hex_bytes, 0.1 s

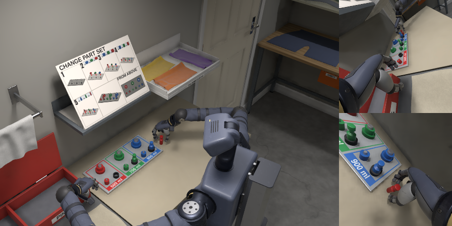R 11 1390 1531, 0 100 0, -94 0 34, 42, tips 15 18 125, 24 75 126, 6 75 126, -10 41 66, -22 39 60. L -302 1314 1057, 9 97 24, -33 26 -91, 50, tips 15 -14 124, 23 -79 125, 6 -80 125, -10 -40 66, -21 -39 59. Base. Camera 1431, 3 62 79, 100 -4 0

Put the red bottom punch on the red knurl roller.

8018008168008008008F9800800800800800800800800800800800800800800800800800800800800800795800800800800800800800800800800800800800800800800800800
